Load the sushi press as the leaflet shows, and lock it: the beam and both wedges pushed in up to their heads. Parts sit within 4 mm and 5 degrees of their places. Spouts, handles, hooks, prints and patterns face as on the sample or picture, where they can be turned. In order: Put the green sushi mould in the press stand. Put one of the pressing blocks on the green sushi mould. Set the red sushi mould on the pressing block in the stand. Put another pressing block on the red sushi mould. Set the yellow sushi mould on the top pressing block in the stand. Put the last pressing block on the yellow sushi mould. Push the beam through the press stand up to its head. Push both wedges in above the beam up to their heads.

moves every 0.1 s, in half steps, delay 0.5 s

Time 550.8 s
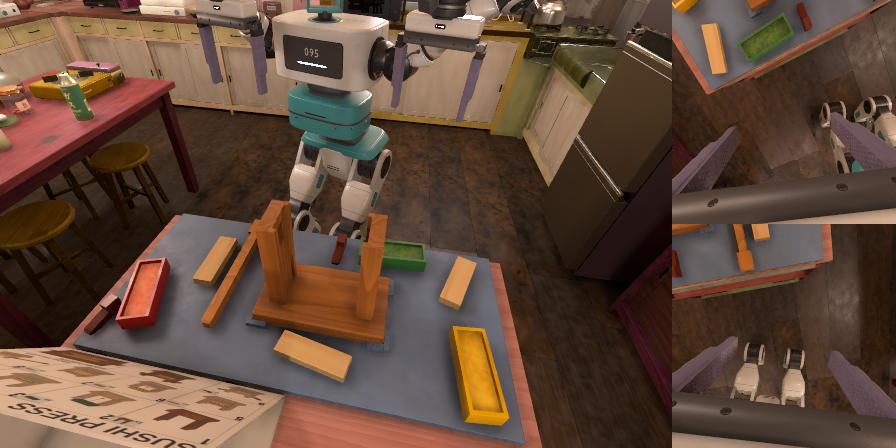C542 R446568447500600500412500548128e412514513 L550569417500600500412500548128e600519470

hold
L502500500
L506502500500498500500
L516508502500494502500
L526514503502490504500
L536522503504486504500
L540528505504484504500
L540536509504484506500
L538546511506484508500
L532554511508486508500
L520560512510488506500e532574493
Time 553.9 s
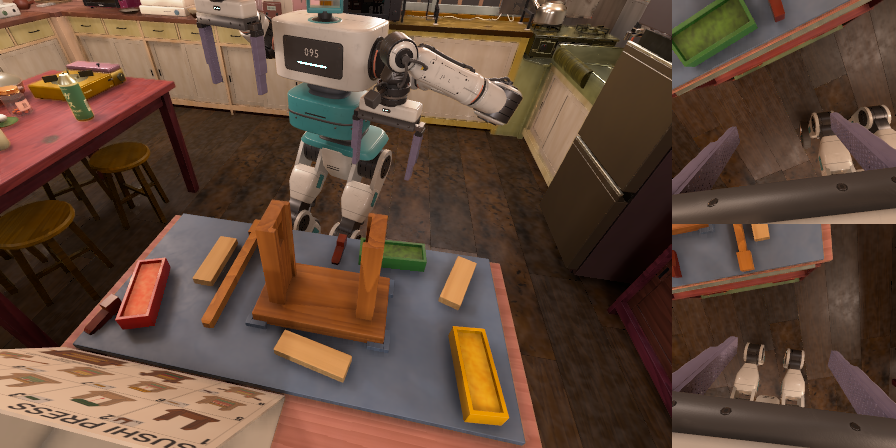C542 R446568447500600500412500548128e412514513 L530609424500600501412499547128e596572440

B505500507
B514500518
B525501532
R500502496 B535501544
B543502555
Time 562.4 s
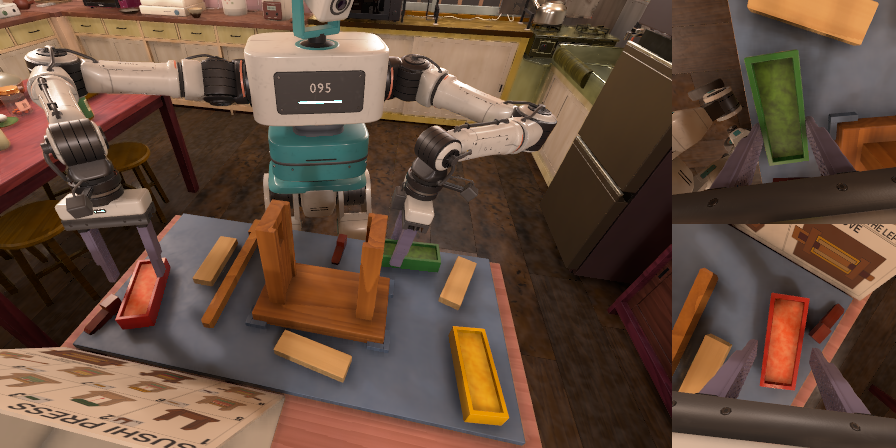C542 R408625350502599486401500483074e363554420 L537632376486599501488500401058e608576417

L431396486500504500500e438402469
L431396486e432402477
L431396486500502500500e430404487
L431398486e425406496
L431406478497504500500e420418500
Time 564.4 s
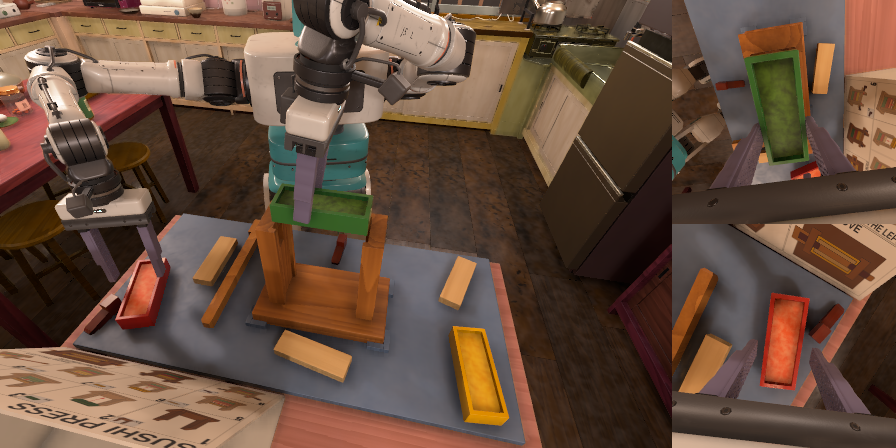C542 R408625350502599486401500483074e363554420 L492578347487599503481500402058e548536398

L503518500
L502522501500500500500
L500540500
L500560500
L500576500e526528492
L500582500
L500584500
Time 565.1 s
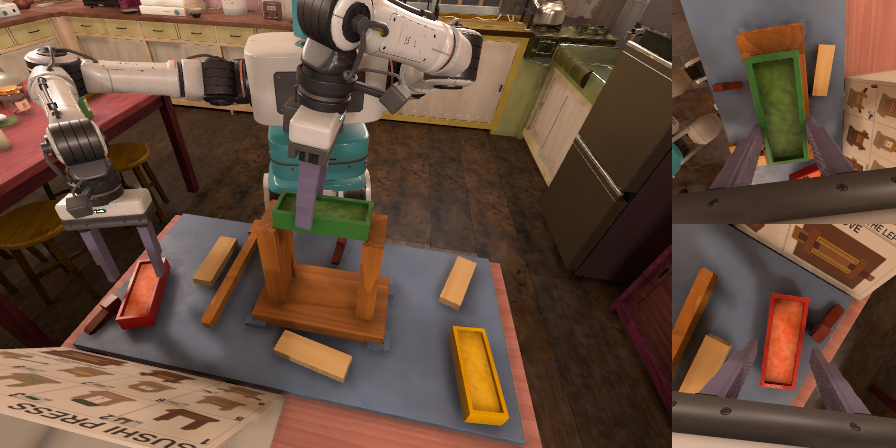C542 R408625350502599486401500483074e362554420 L493582347486599502482499402058e552538397

L500584500
L502584501
L502582501
L499574502
L500560500e507526498
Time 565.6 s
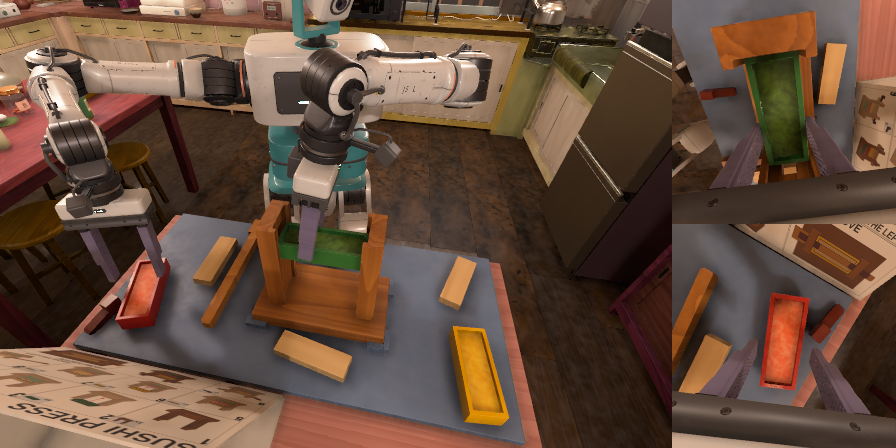C542 R408625350502599486401500483074e362554420 L493600347486599502482499402058e557545395

L500542500e501512498
L500524500
L500512500
L500504500
L500502500
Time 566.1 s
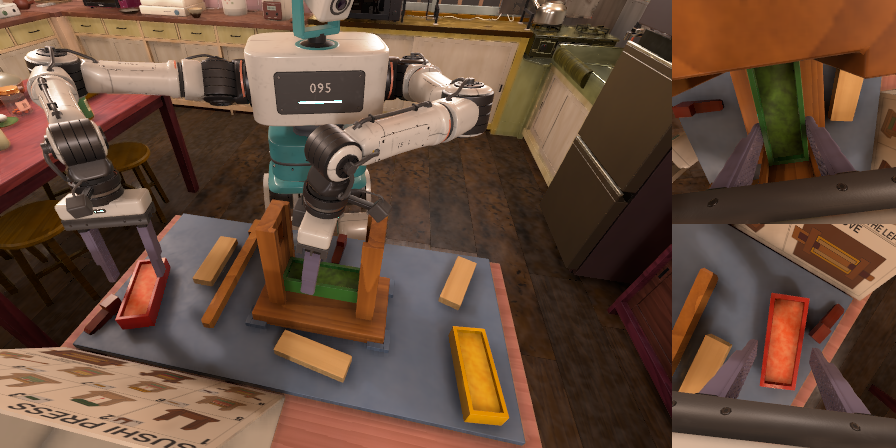C542 R407625350502599486401500484074e362554420 L493624347486599502481499402058e561558393

hold
hold
L500500500500500500516
hold
hold
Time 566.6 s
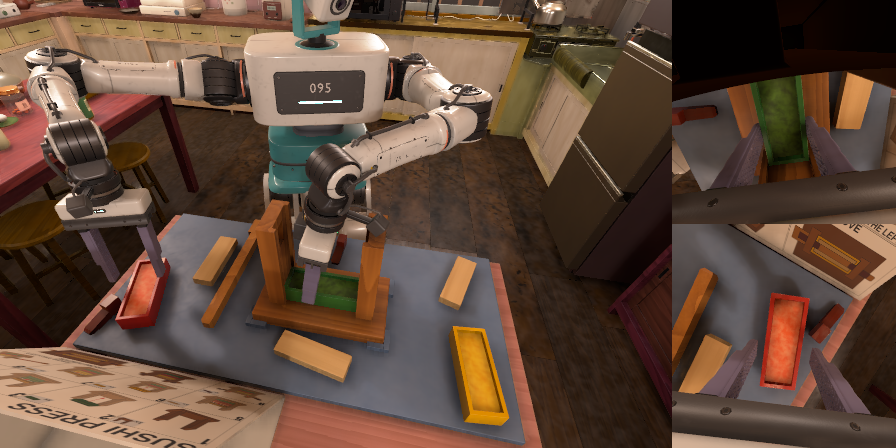C542 R408625350502599486401500484074e362554420 L493628347486599502481499402058e561560393

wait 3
L500496500
L500482500
L500464503500504500493
L498436519498516499500
L499414534500530497500
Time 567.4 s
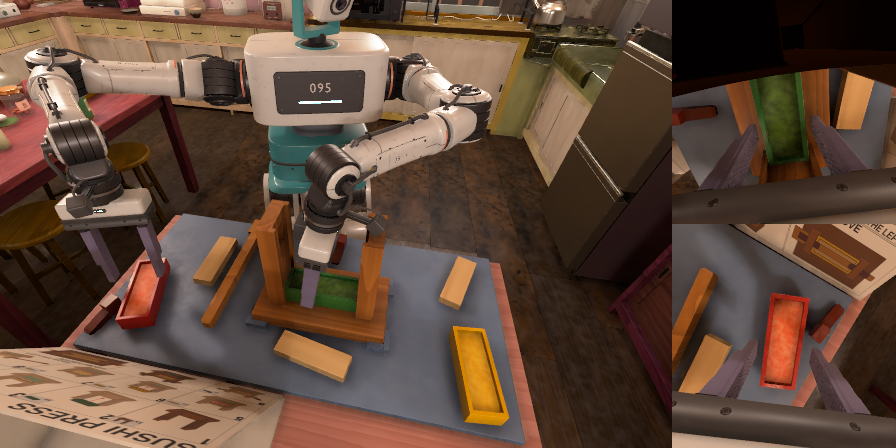C542 R408625350502599486401500483074e363554420 L493628347486599502482499402074e561560393

L508406549500548497500
L528412556498560496500
L562432551499566494500e548464519
L592456541499566494500e570480523
L612480531500564497500e587498528
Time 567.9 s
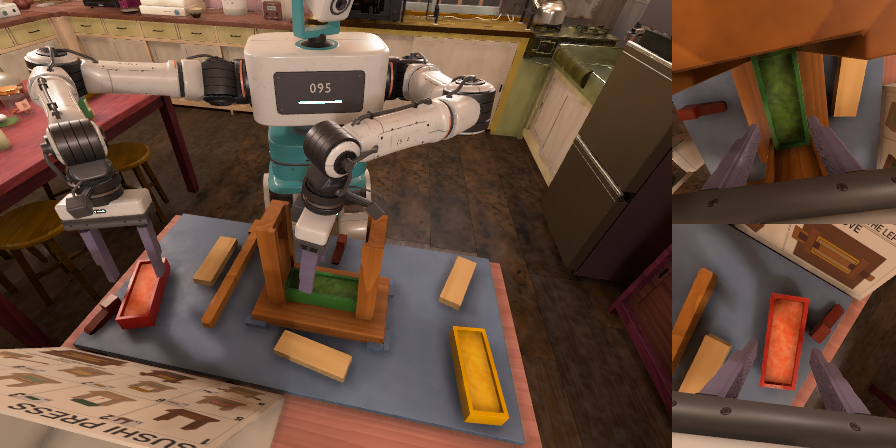C542 R408625350502599486401500483074e363554420 L492614351487599503470499405067e561553394

L625496524498562496500e595512534
L629502522498560496500e593514540
L629502522498558496500e591514549
L630504520498560496500e587504558
L629510515497560498500e580504563
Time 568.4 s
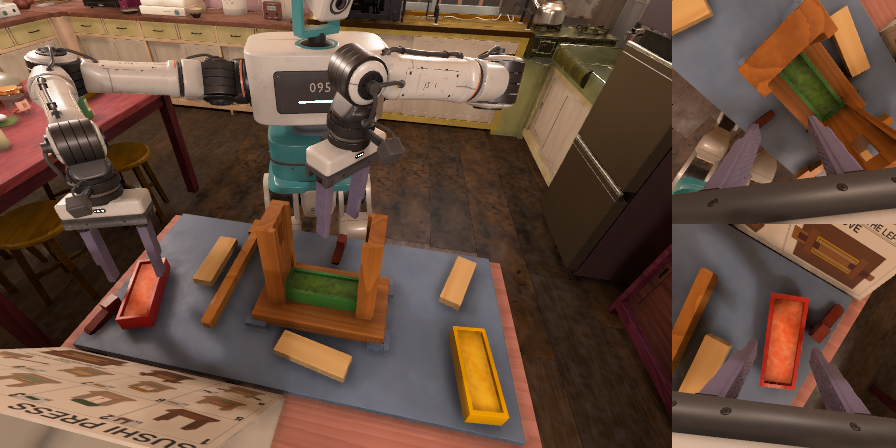C542 R407625350502599486401500483074e362554420 L507599362493600505426499433067e572546397

L620530503497562498500e570520557
L607554491497566498500e557536548
L586576475497564498500
L566588465496558499500
L548584466497548500500
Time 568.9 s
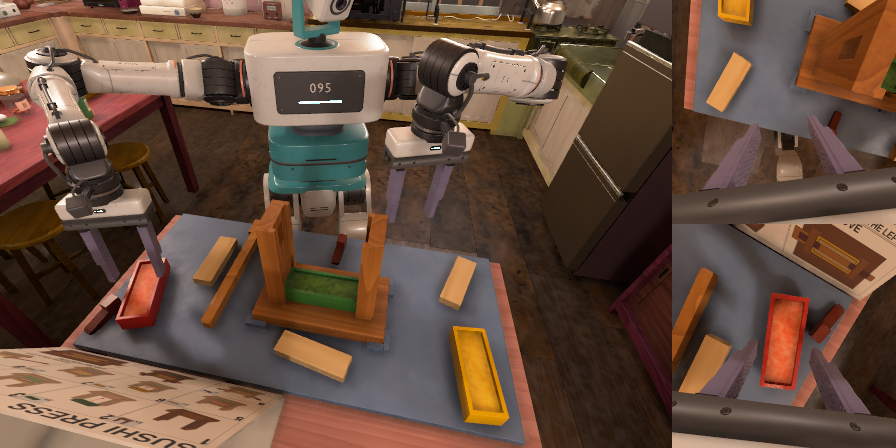C542 R408625350502599486401500483074e362554420 L545599368499600504401499489067e602549414

L536570472497536500500
L520550483497522500500
L508532493498510499500
L501518498
L498508499
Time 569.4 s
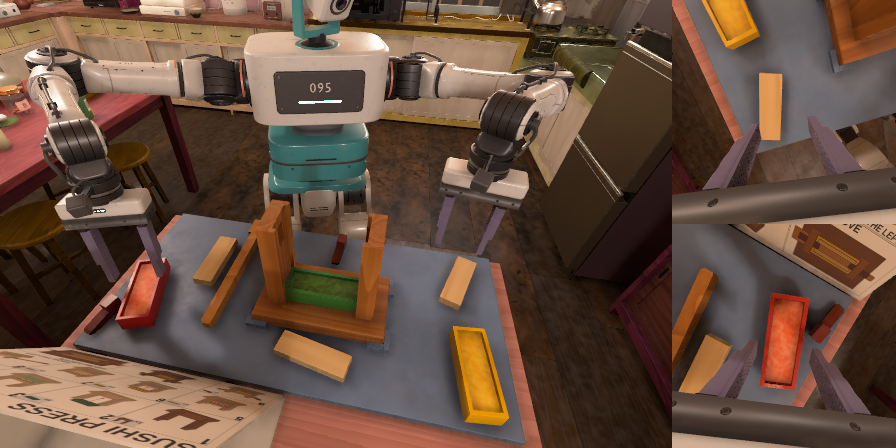C542 R408625350502599486401500484074e362554421 L567619362500600501410499543067e611560421

hold
hold
L500512500
L500526500
L500536500
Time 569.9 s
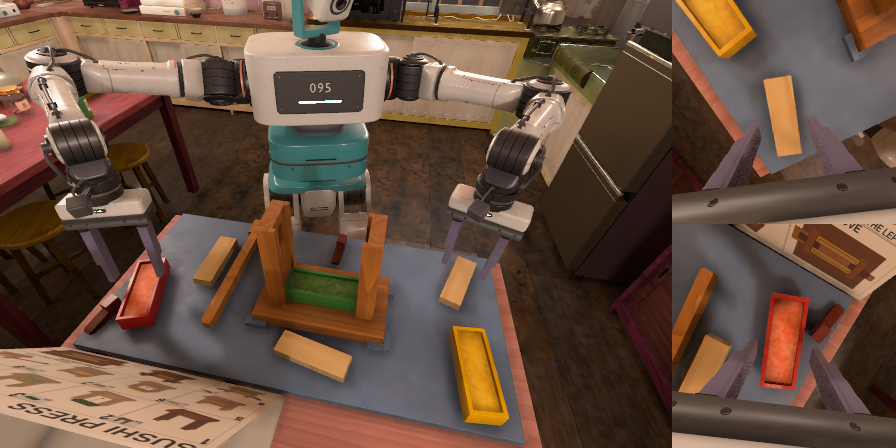C542 R407625350502599486401500484074e362554420 L570627360500600500414500552067e612564422

L500538500e500508500
L500532500
L498520499
L500512500
L500504500500500500464
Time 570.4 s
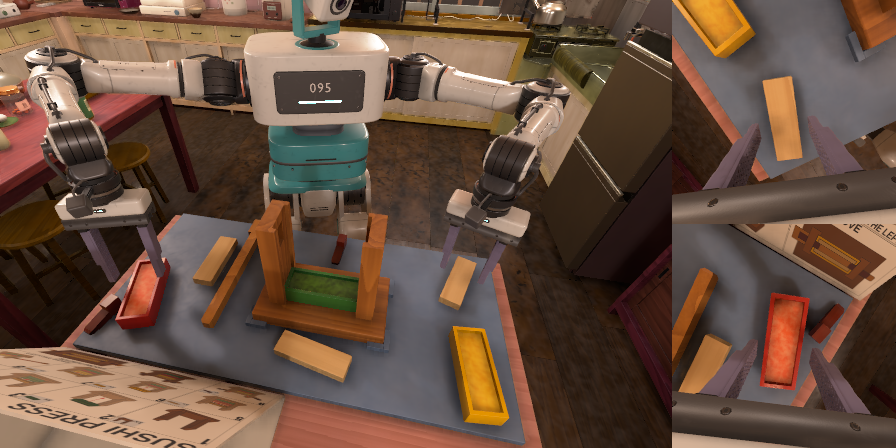C542 R408625350502599486401500483074e362554420 L570631360500600500414500552067e612565422

hold
L500500500
hold
hold
hold
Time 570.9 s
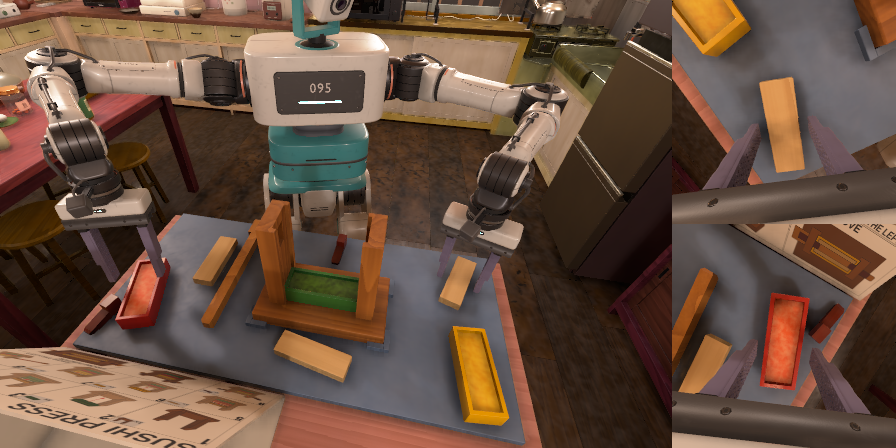C542 R408625350502599486401500483074e363554420 L570637360500600500414500552067e612567422

L500498500
L500482500
L496460499500502500500
L485430504500514500500
L468406509500528500500
L453390512500542500500e482452484
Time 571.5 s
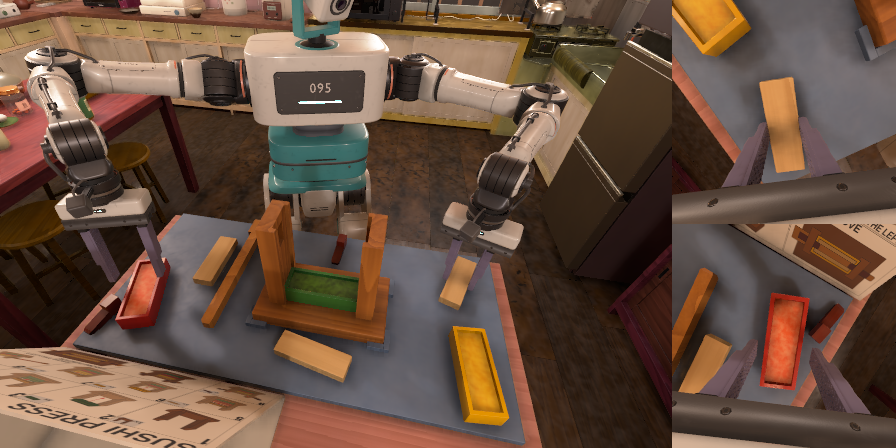C542 R408625350502599486401500484074e363554420 L570637360500600500414500552041e612567422

L442386517500552500500e474448478
L440386517500558500500e468448476
L440388517500558500500e463436480
L438388516502556501500e456422485
L434390515502556501500e449410492
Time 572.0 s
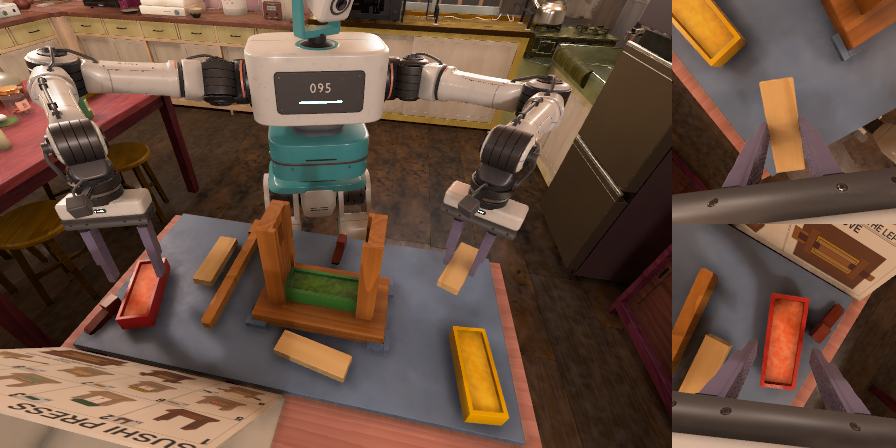C542 R408625350502599486401500484074e363554420 L565620361500600500423500564041e610560420

L421412508500558500500e438420486
L408438499500558500500e427436478
L393468482500552500500e412454467
L382488467500546500500e400476457
L382498451499532502500e386492452
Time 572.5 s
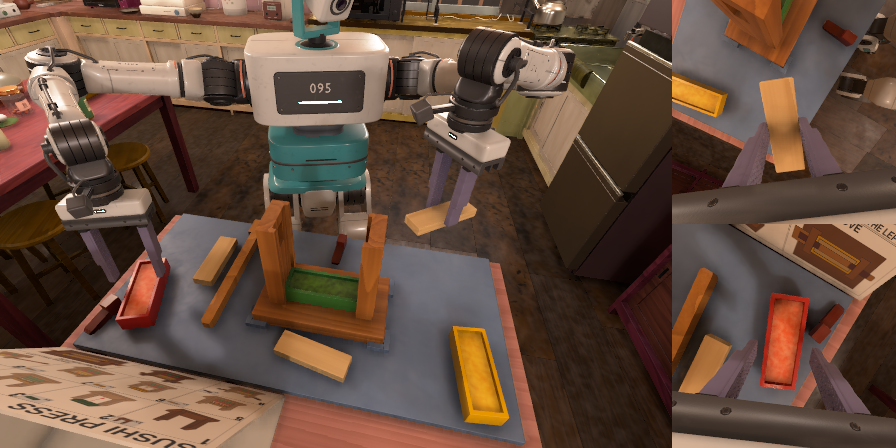C542 R408625350502599486401499484074e363554420 L549589365500600500466500594041e599540415

L388502436499516502500
L404502435497506500500
L420502440
L445506456
L470510473
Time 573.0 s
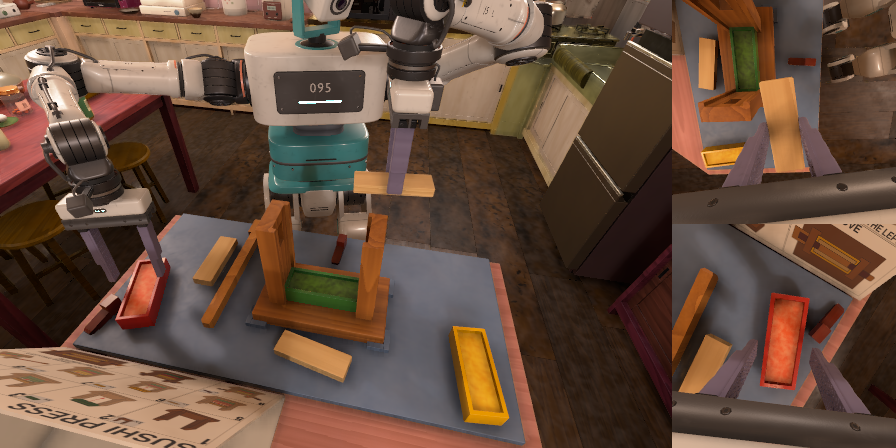C542 R408625350502599486401499484074e363554420 L521577361501600501514499599041e573530405

L490510487
L499508494
hold
hold
hold
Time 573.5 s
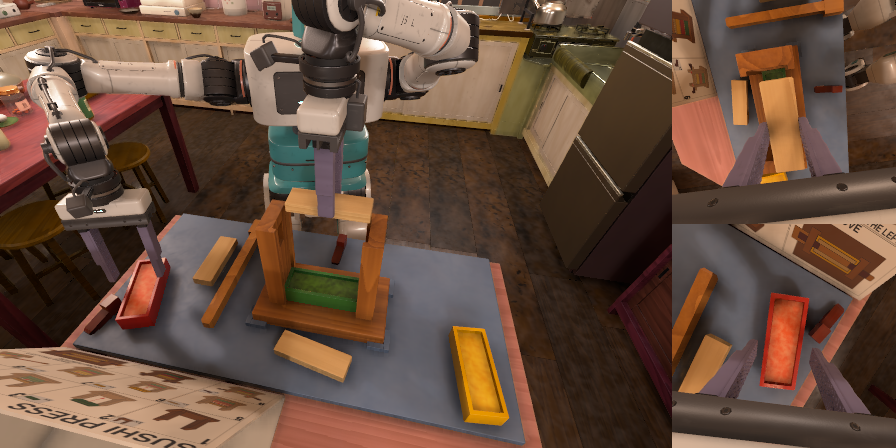C542 R407625350502599486401499484074e363554420 L500578348501600501519499598041e549533400

R500512500 L500516500
R500524500 L500538500
R500536500 L500570500e530520490
R500540500 L501594498
R502532501 L500606500
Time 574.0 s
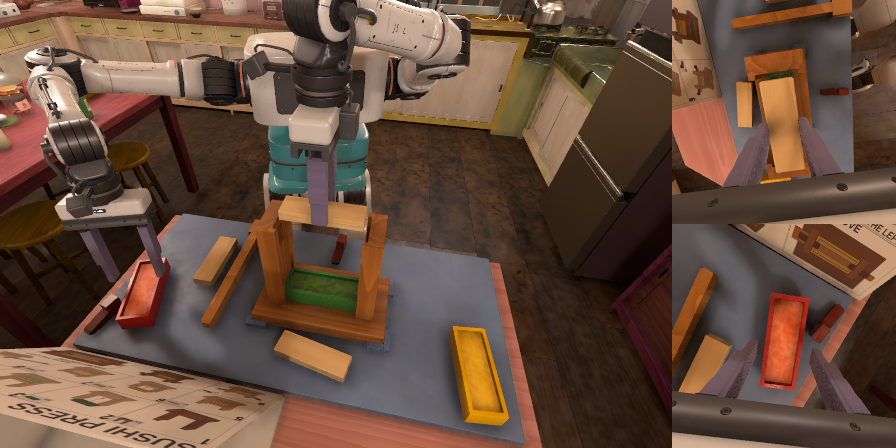C542 R408625350502599486401500483074e363554420 L499580346500600500519500598041e547534399

R500520500 L500608500499500502500
R500510500e497512500 L500600500e521540488
R500506500500500500472e497516500 L500586500
Re499506502 L500562500
L500542500
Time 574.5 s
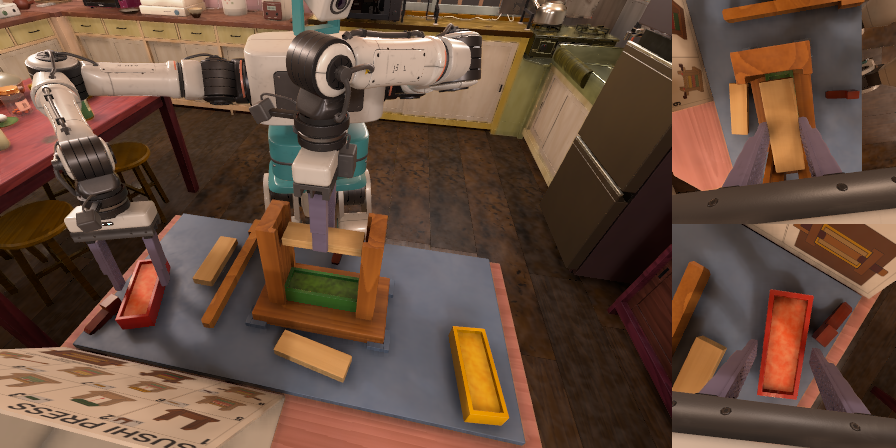C542 R408634350502599486401500483074e363556420 L498600346500600500519500598041e554542396

L500526500
L500516500
L500510500
L500506500
hold
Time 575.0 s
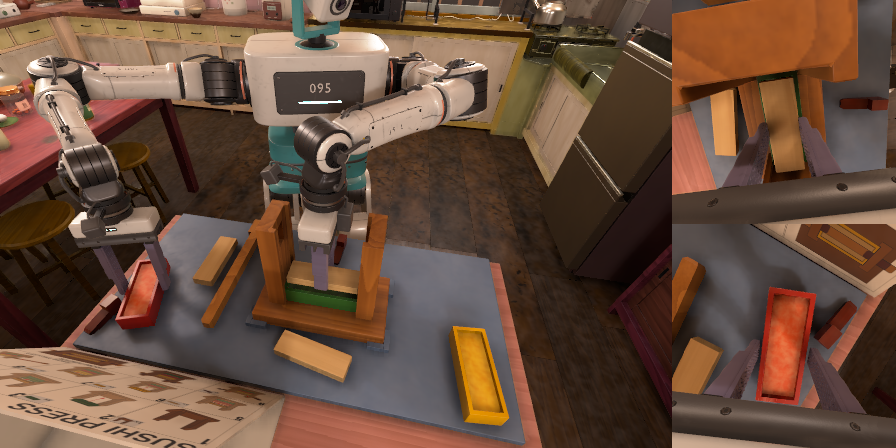C542 R408635350502599486401500483058e362558420 L499619346500600499519501598041e557550394

hold
hold
L500500500
hold
R499498502
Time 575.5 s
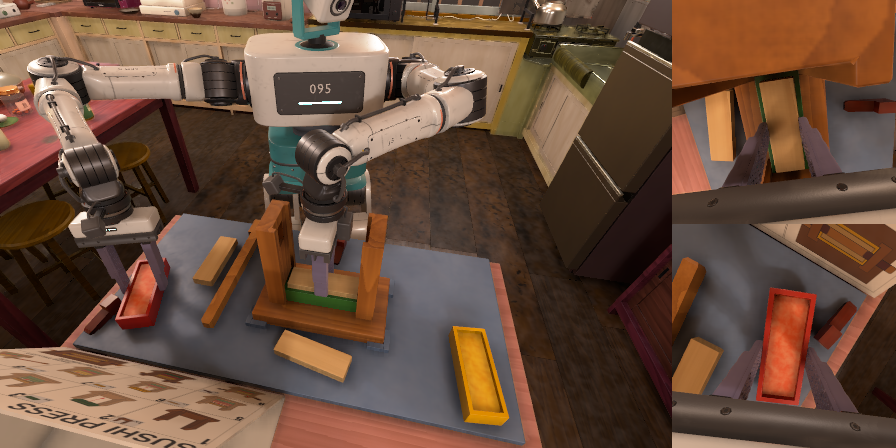C542 R408635350502599486401500484057e362558420 L499623346500600499519501598041e557552393

hold
hold
hold
L500500500500500500517
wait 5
R502488501
R502472501
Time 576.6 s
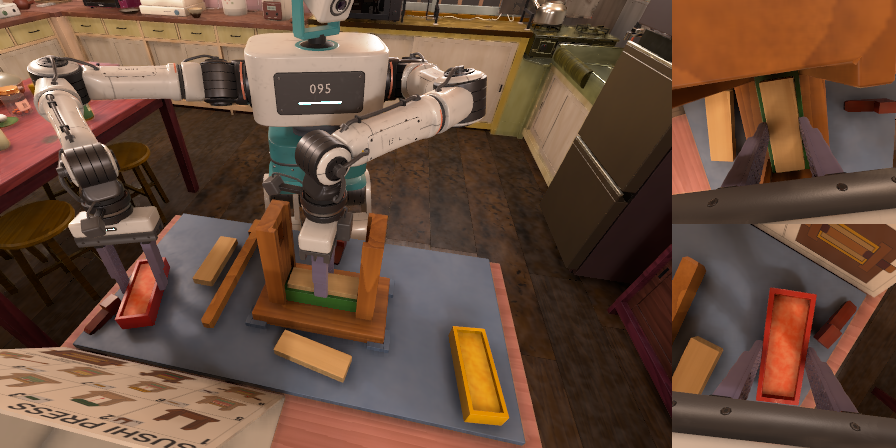C542 R407635350502599486401500483057e362558420 L498623346500600499519501598054e557552393

R511446498498494499500 L502490501
R524418498500486500500 L500476500
R542396497500476500500 L496452495500490500523
R557390498500468500500 L489428484502472504500e475466506
R565390496500464500500 L486416472501456508500
R568390496500462500500 L486418462498444509500
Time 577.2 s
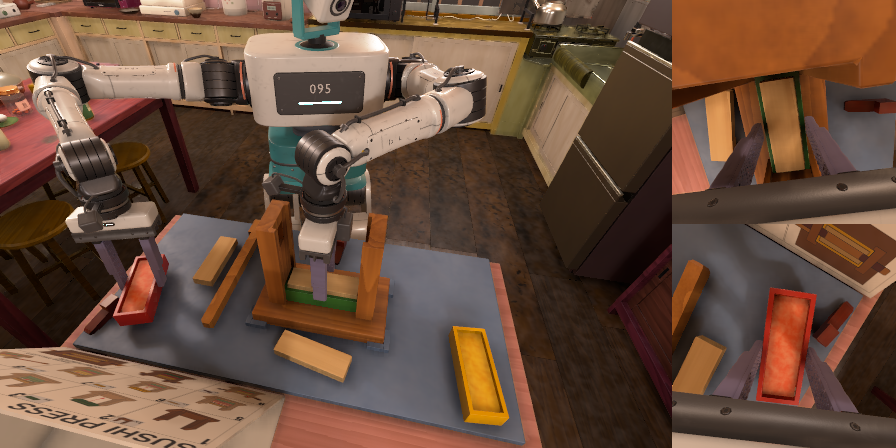C542 R408631351502599486401500483057e362558420 L498623346500600499519501598058e557552393

R568392496500462500500e543442470 L494426458497436510500
R567392498500462500500 L506436455497434510500
R572396497498462499500 L528452453496434512500
R581410496498462499500 L546468452494436511500
R596436495500462500500 L564480451493436510500e539486504
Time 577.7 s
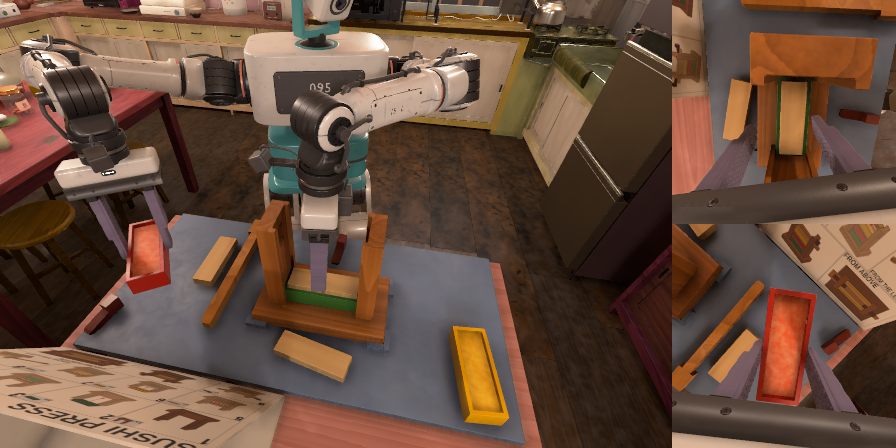C542 R423600350506599488411500454057e369546413 L496604340495600499488500599081e551545395

R615470494500464500500e578466456 L577490450492436507500
R625494494498464499500e581476456 L587496448491434506500
R628500493498462499500e588484456 L591502449491434506500
R628502493498462499500e594490458 L599510452491438506500
R626500495498464499500e600494463 L608524453490442503500
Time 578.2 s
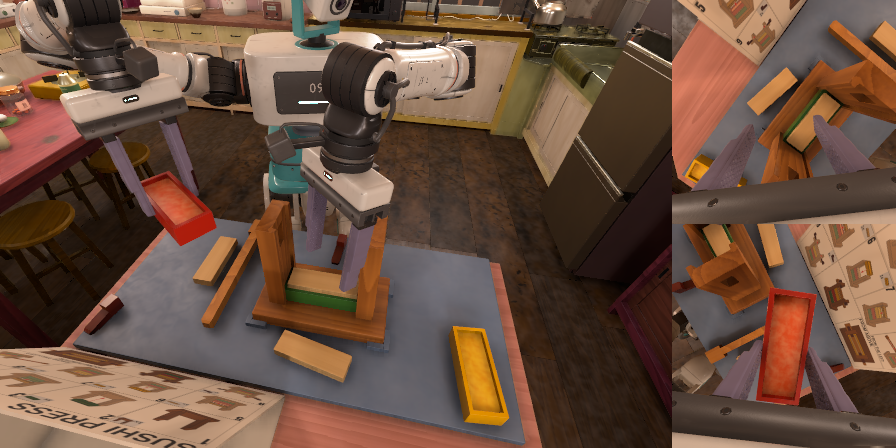C542 R445576349510599491434500425057e385532403 L505592328489599490433500574081e552541396

R616498495498466499500e597498470 L610542463492452501500
R599498495498470499500e588502479 L604562475494470501500
R574502495498480499500e567504488 L598576486497484500500
R544506498500488500500e539504494 L592584494
R521506498501494498500e515504496 L578580499
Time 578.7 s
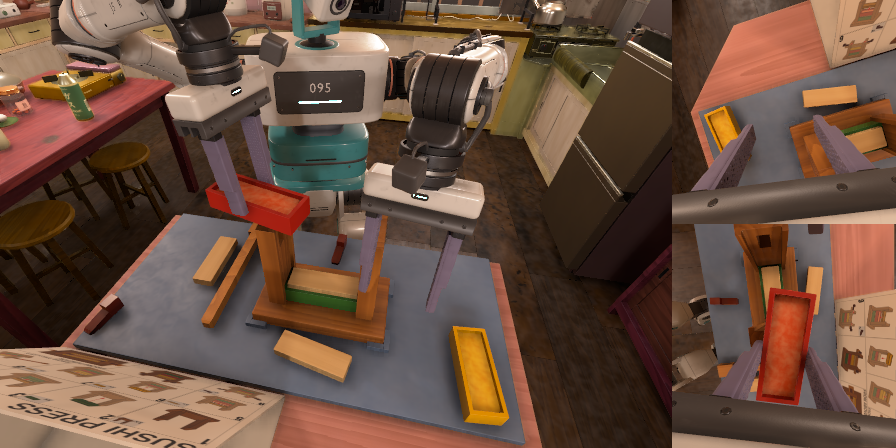C542 R479575347512599495464500407057e411528391 L531594314494597476403500523081e565541398

R506506499e501504498 L566572499498500499500
R500504500498498499500 L546558499
L523540500
R500498500500500500500 L507522500
L500512500
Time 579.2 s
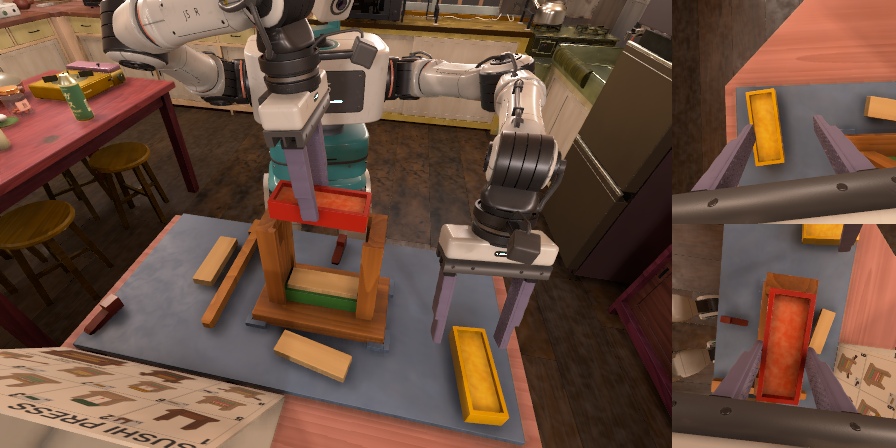C542 R497576347513599497480500402057e426529388 L555612310498596473400500508081e579548400

L500506500
hold
hold
hold
hold
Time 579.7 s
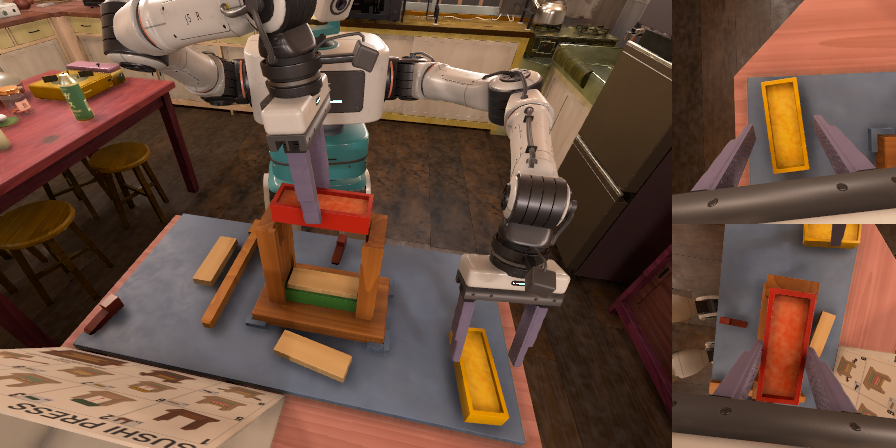C542 R497577346514599497481500402057e427529388 L563624310498596472400500508081e585555401

R500506500
R500514500
R497518500500502500500
R497522500
R500536500
R500552500
R500568500e483524490
R500580500e486526489
